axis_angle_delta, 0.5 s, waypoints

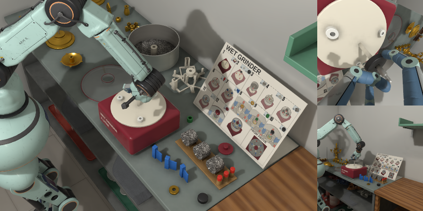R 401 -221 203, 20 58 -79, 26 74 62, 51, tips 0 28 102, 33 17 148, -31 16 147. Base. Camera -229 -1202 1365, 41 55 -73, 81 -59 0

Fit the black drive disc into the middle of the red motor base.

position: 0.1 -0.1 -6.3; rotation: -0.86 -0.23 -0.45 1.4; gripper: 3.6; thumb: 0.0 0.0 0.0; index: -1.4 -0.3 -0.3; middle: 1.4 -0.3 -0.3
base: 0.0 0.0 0.0
